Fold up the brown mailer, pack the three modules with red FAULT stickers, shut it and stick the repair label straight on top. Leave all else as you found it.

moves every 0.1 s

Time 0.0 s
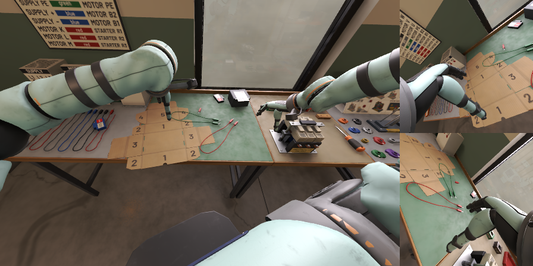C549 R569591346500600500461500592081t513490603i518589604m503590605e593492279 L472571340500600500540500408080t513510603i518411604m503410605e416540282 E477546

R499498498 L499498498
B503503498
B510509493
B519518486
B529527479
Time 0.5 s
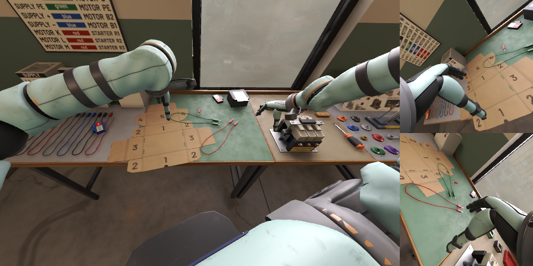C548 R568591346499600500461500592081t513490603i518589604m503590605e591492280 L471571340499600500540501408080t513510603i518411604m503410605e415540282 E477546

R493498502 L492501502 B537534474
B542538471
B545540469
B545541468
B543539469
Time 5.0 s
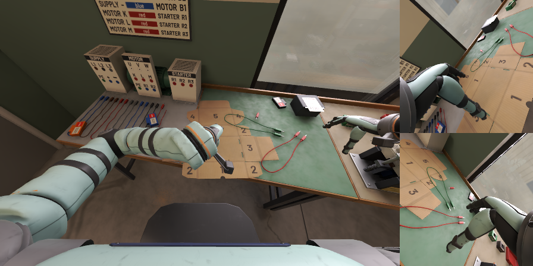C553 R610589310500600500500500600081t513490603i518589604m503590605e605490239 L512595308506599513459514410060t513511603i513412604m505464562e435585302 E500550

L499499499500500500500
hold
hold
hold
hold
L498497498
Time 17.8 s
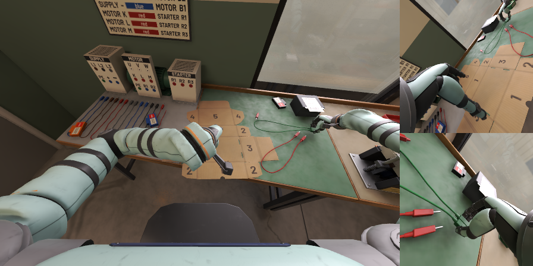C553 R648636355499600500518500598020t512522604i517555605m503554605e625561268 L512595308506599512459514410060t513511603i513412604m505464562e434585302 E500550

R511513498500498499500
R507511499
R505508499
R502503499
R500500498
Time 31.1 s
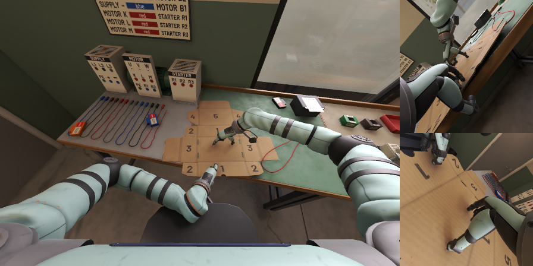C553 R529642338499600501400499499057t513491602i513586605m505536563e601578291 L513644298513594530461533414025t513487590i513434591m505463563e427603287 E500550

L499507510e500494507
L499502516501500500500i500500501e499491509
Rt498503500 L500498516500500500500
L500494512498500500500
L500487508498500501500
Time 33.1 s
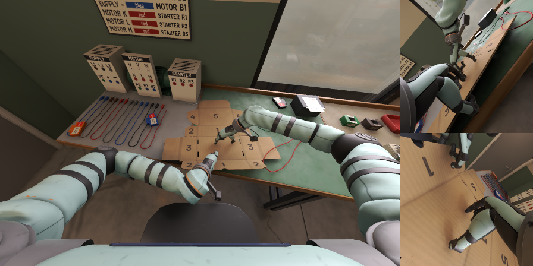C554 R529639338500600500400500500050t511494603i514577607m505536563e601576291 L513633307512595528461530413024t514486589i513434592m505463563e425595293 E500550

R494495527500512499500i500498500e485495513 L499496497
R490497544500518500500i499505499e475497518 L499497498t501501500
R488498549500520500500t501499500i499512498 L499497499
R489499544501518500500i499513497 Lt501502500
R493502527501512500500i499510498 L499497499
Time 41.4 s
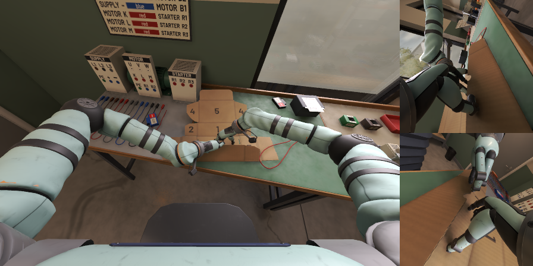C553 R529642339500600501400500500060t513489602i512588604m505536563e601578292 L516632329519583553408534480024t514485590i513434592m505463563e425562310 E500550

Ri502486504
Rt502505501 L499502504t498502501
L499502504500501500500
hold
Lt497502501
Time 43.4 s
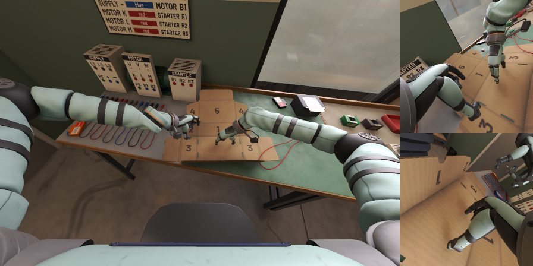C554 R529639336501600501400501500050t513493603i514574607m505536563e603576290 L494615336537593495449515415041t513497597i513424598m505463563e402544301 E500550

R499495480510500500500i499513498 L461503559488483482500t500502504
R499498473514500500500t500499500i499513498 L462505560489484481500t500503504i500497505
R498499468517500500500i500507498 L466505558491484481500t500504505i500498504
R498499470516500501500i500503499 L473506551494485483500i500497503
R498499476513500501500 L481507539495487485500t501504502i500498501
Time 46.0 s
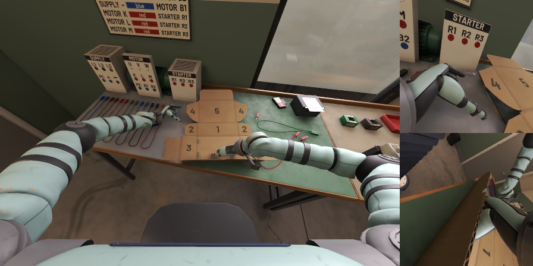C553 R528642323500594534400500500063t513488603i513590603m505536563e613581278 L472635384588547508505508400061t513511603i513411604m505463563e415577302 E500550

L510510500507504501500
Rt502505502 L514505499504502500500
Ri503496502 L520502498502501500500
Rt502506502 L525500498502501500500
L527497498506503501500
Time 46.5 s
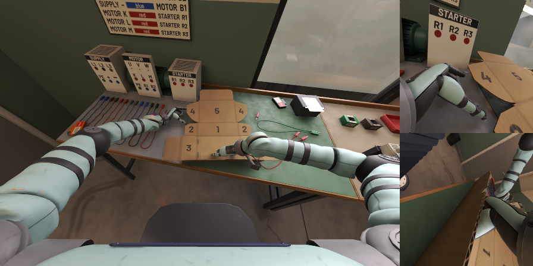C553 R528642322500594534400500500062t513488603i513590603m505536563e613581278 L481638383588547508500517401061t513511603i513411604m505463563e422582302 E500550

Ri503495502 L526495497510505501500
Ri503494502 L525494495511506501500
Rt501506502i502493502 L524494494510505501500
L521496493
Rt501507502i502492502 L518498493499500500500i501501500
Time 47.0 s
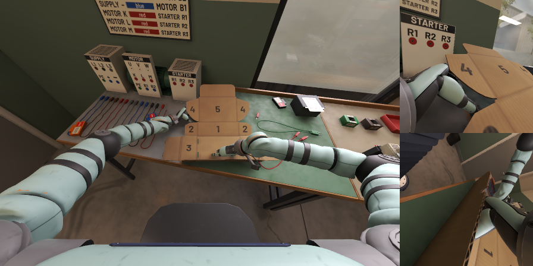C553 R528642322500594534400500500062t513488603i513590603m505536563e613581278 L494636381588547508492532406061t513511603i512411604m505463563e428585301 E500550

Ri503491503 L512497495495499499500
Ri503489503 L505495497492499497500
Rt502508502i503488503 L502493498489500496500i500499500
Ri503487503 L502492498487501496500
Ri503485504 L503491494487504495500
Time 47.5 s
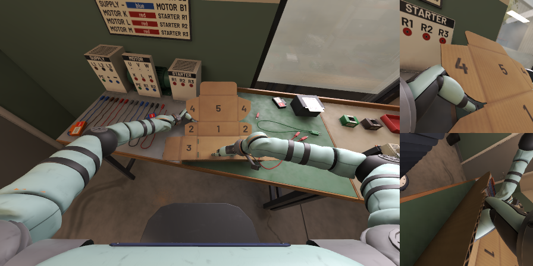C553 R528642322500594534400500500063t513487602i512589603m505536563e613581278 L498634378590543501494516402061t511510603i513411604m505463563e426582302 E500550

Rt502510503 L504491490488508495500
L506490489492511497500t503501500
Ri504485504 L507489488496512500500
L508490486499512501500t505504499
Rt501510502 L509491485500512502500t506507498
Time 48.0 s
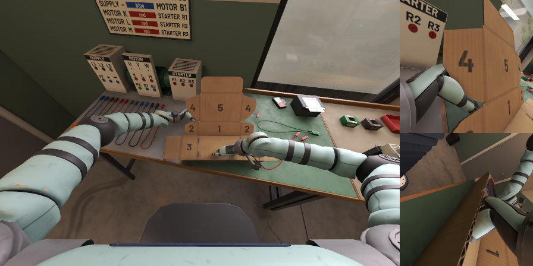C553 R528642322499594534400499500062t513487602i512588604m505536563e614581277 L500629372591537480476506403054t509504605i513411604m505463563e427574306 E500550

Rt501509502 L510493484500512504500t507509498
L511494483501513506500t508510497
Rt501508501 L511494482503515509500
Rt501507501 L511496482506517513500t507508497
Rt501506501 L512497482508519515500
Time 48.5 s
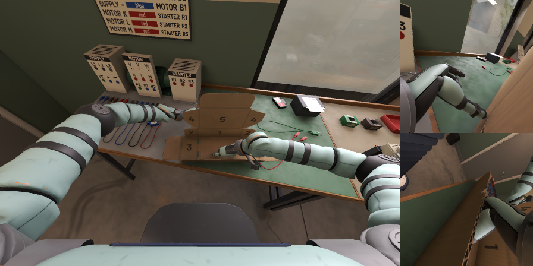C553 R528642322500594534400500501061t512489603i512588604m505536563e613581277 L505627362576551460451505413060t514510603i513411604m505463563e431565309 E500550

L512498481509521515500t506507498
Rt502505501 L511500480509520513500
L509502479509517511500t503504498
L507504479508514508500t500502499
Ri505486503 L505506481507512507500t499501499
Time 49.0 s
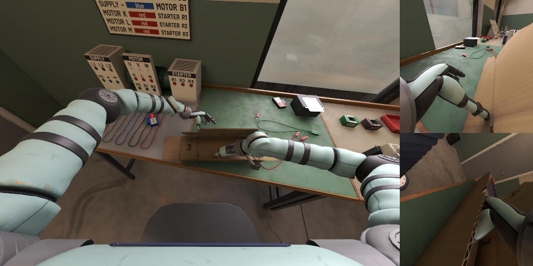C553 R527642322500594534400500501061t512489602i512588604m505536563e613581277 L509629352546573450423504436063t517513602i513411604m505463563e438556312 E500550

L504508483506509506500t500502499
L503509485506507505500
Rt503505501 L502508487506505503500t500502499
L501509488504504502500
Rt503505501 Lt499502499
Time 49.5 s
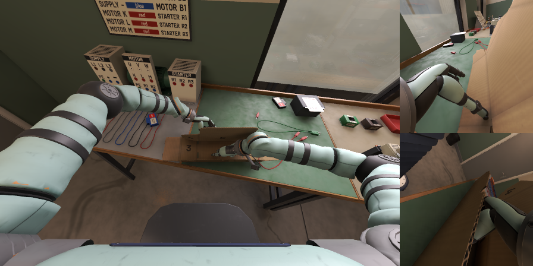C553 R527642322500594534400499500060t512489602i514589604m505536563e613581277 L510632346532582452415502448062t516512602i513411604m505463563e441552312 E500550

hold
Lt498502500
Lt497502500
Ri503485503 Lt496501499
Lt495501499
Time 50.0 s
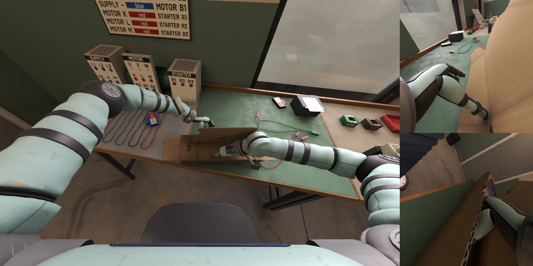C553 R527642322500594534400499500060t512489602i514589604m505536563e613581277 L510632346530582451414501449062t516512603i513411604m505463563e442552312 E500550

Rt504505501 L500506496502498498500t495500499
Lt494500499
Ri502485503 Lt494499500
L500507496t494498500
Lt494498500
Lt493497500
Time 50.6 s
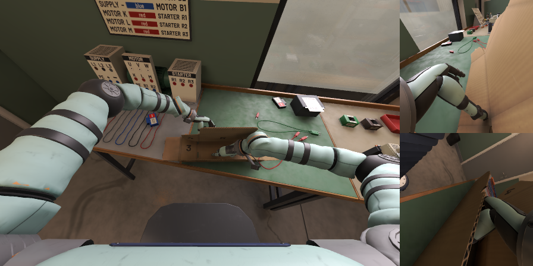C553 R527642323500594534400500500061t512489602i513589603m505536563e613581278 L510632345529582451414500448063t515512602i513411604m505463563e442551313 E500550

Lt493496501
Lt493494501
Rt505505501 Lt493493501
Lt493492502
Lt493491502
Lt492491502
Lt492490502
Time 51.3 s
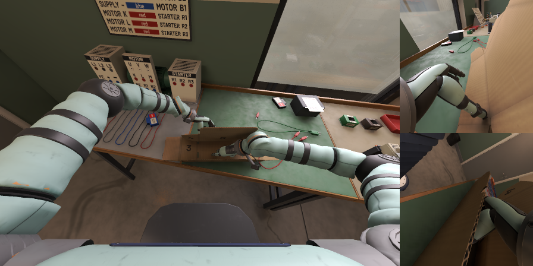C553 R527642323500594534400500500061t512489602i513589603m505536563e613581278 L510632345529582451414500448061t514511603i513411604m505463563e442551313 E500550

Lt492489502
Rt506505501
Ri502485503 Lt492489501
hold
L499504502499496495500t491489501
L497498511495491492500t491488502
L495493519493487489500
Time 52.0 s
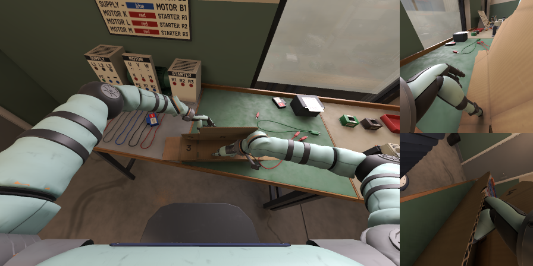C553 R527642323500594534400500500060t512489602i513588604m505536563e613581278 L509630348537578449419501442053t507502604i513411604m505463563e441553313 E500550

L493492524492484488500t497495500
L490494526491480488500t501500500
L486498526491476487500t503503499
Rt507505501 L483500525492477488500t504505499
L481501524495483491500t505508499
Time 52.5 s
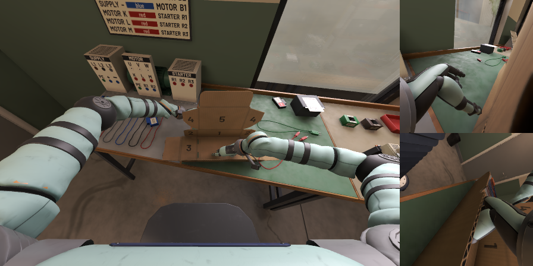C553 R527642322499594534400500500060t513489602i513588604m505536563e613581278 L504628362569559458445504416052t509502604i513411604m505463563e433562311 E500550

L475504520498490496500t505508499
Rt506505501i502486503 L465508514500495500500t503507499
L461509506502501503500
L464510499504509506500
L469510494506514509500
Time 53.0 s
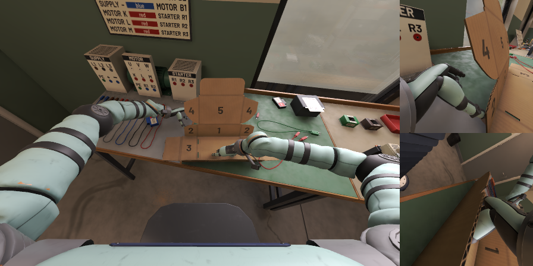C553 R528642322499594534400500499060t513489602i513587604m505536563e613581278 L486633366565563458443505418060t512510603i513411604m505463563e428567309 E500550

L473510490508518510500
L477512485509517510500
L482514478508512507500e487489500
L485513473508508505500
L488511470509507505500
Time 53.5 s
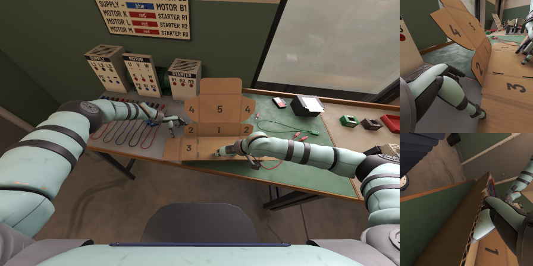C553 R527642322500594534400500499060t513490602i513587604m505536563e613581278 L474641355545578457425508435060t513510603i513411604m505463563e423563308 E500550

L493504471510506506500
L496495474510506506500
L501490477511506507500t496501500
L506487480513507508500
L509487481514507508500
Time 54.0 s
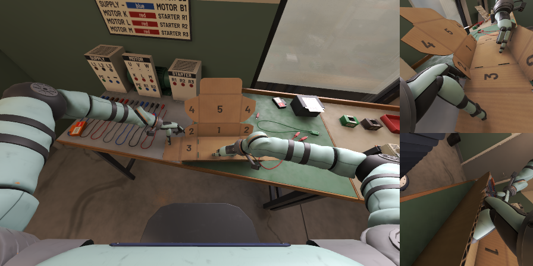C553 R528642323499594534400500499060t513490602i513587604m505536563e613581278 L473638343529592472416510446061t512511603i513411604m505463563e410549306 E500550

L513489483515507508500
L516492484515507509500
L518495484516506509500
L519498486518505508500
L520501488519505508500
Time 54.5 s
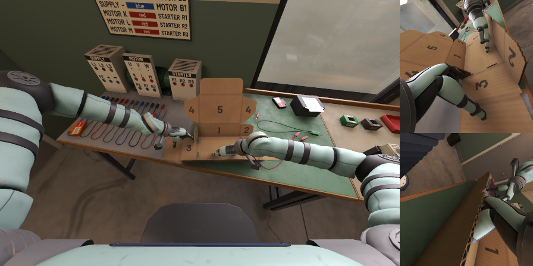C553 R527642323500594534400500499060t513490602i513587604m505536563e613581278 L480635336513599497410511458061t512511603i512411604m505463563e409542305 E500550

L521503491518506508500
L522503496517506508500
L524502502515507506500i501499500
L524500508514508504500
L521499512512508503500i501498499
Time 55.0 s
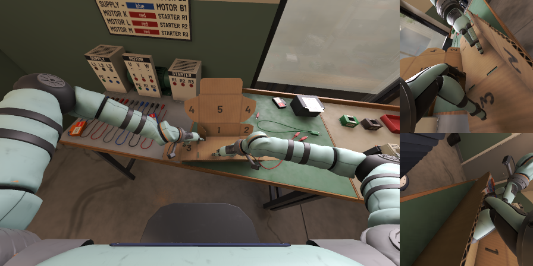C553 R527642323500594534400500499060t513490602i513587604m505536563e613581278 L493637337503596529404511474060t512511603i513412604m505463563e417546309 E500550

L517499514509507503500
L512498515507506502500
L508498514505505501500i500496499
L505499510503503501500
Li499495498
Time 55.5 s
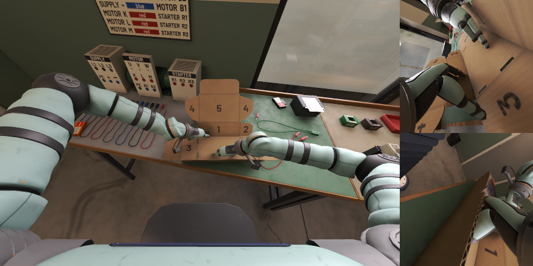C553 R527642323500594534400500499060t513490602i513587604m505536563e613581278 L499636344503592539402509484061t512511603i514411604m505463563e424547311 E500550

L500499501
hold
Rt505504500
hold
Li499500500
hold
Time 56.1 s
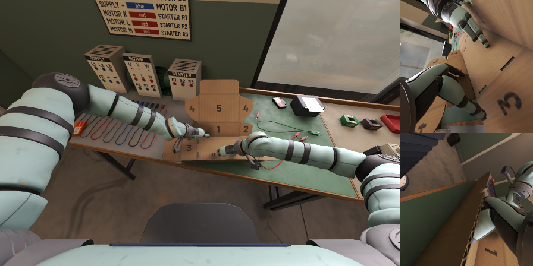C553 R527642323499594534400500500060t513490602i513588604m505536563e613581278 L498636344503592539402509484062t512511603i513409603m505463563e424547311 E500550

Rt505505501 Li499501500
Rt504505501
L494498497496498499500i500501500
L483495492489494497500
L473493488485492496500i500503501
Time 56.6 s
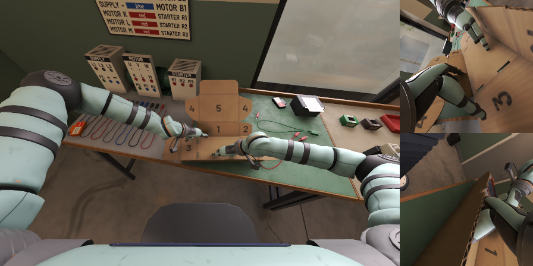C553 R527642323500594534400500500059t512490602i513588604m505536563e613581278 L494635341504596529403511478065t512511603i514403600m505463563e420545310 E500550

L467493485485492496500i499508503
R501508501500500499500 L464495485490495498500i498513505
L463497485496498500500i497516506
L464498484501500502500i497517506
L467498481504501503500i498509503
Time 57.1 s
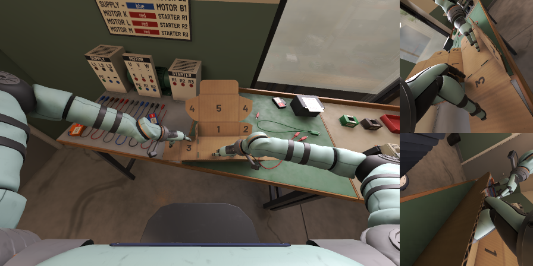C553 R527642323499594535400500499059t513490602i513587604m505536563e613581278 L476632332505598521404511473058t512511603i512416605m505463563e403541303 E500550

L469498475506502503500i500499500
L471499470508502503500i501495499e468501476
R502508501 L475500466508501502500e472504476
L482501464507501502500i501497499e476507478
Ri503487503 L491504465506501502500
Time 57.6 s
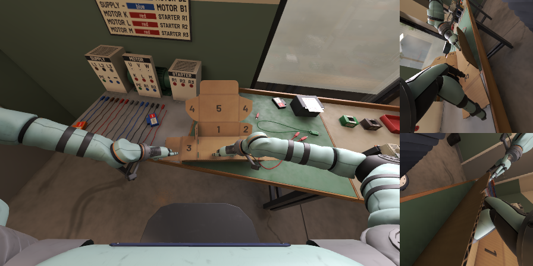C553 R528642323499594535400500499059t512490602i512587604m505536563e613581278 L462633314502594535403510477060t512511603i513412604m505463563e387542290 E500550

L500509467505500502500i500499500
L506512473503500501500
L508513483
L513511493
L521508501500500501500
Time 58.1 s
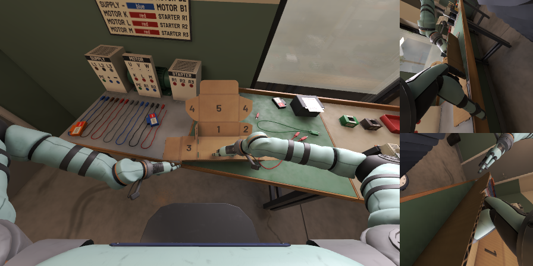C553 R528642323499594535400500499059t512490602i512586604m505536563e613581278 L467639305501592539403510478061t512511603i513411604m505463563e386553289 E500550

L520503510500500500500e519505518
L512496518499501499500
L506492523496502499500
Rt504504501 L506491526494503499500
Ri504487503 L508492526492503498500
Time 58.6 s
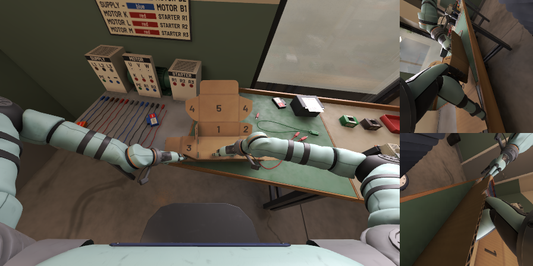C553 R528642323499594535400500500058t513490602i512586604m505536563e613581278 L473637315503595532402510480060t512511603i514412604m505463563e394549296 E500550

L512495524489504498500
Ri504488503 L514497521488504498500i498499499
L516497518487503497500
L517499515487503497500
L518501512486503498500i499497499
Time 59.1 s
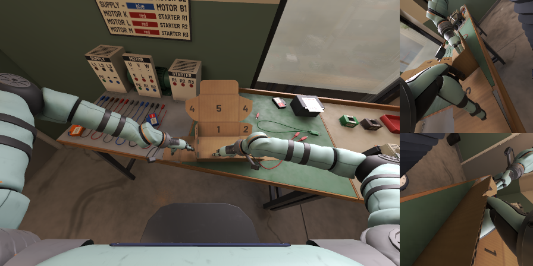C553 R528642323500594535400500500058t513491602i513586604m505536563e613581278 L481636324509599508402510485060t512511603i512412604m505463563e405543304 E500550

L520501509486504498500
L522501506487504498500
L523500502488504498500i500498499
L524499497487504499500
L521498493487503499500
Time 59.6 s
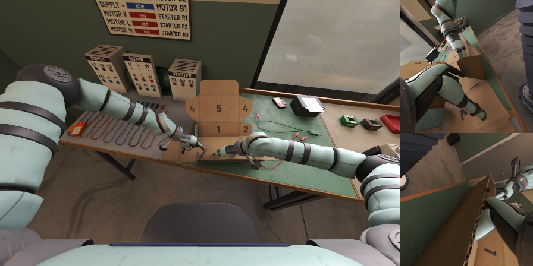C553 R527642323500594535400500500058t513491602i513586604m505536563e613581278 L493637324512598482401510490061t512511603i512411603m505463563e422542310 E500550

L516499490489503499500i501498499
L512499489491503499500i501499499
L509499490493502499500i501501500
L506499493495502500500i501503501
Li501505502
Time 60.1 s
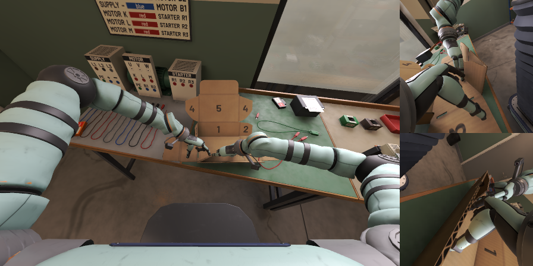C553 R527642323500594535400500500058t513491602i513586604m505536563e613581278 L499636319511594468401510493060t512511603i513412603m505463563e429543312 E500550

Li501506502
Li501507502
Li501506502
Li501505501
Li500504501
